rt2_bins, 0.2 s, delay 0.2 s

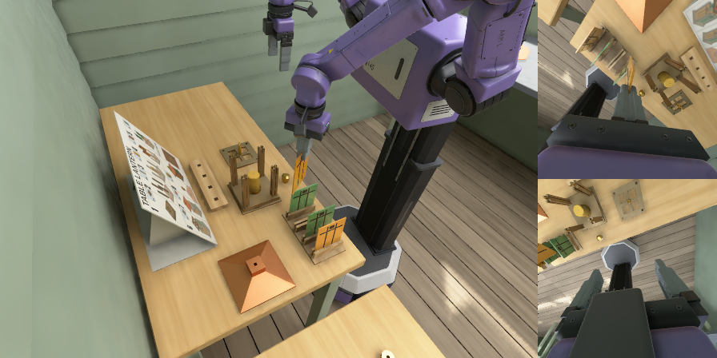R 394 -154 389, 0 0 -100, 0 -100 0, 94. L 431 160 287, 0 0 -100, 69 -72 0, 2. Base. Camera 708 697 806, -23 -66 -72, -95 31 2

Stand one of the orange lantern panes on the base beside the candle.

0 128 128 128 128 128 128 0 146 111 132 128 128 157 255 128 128 128
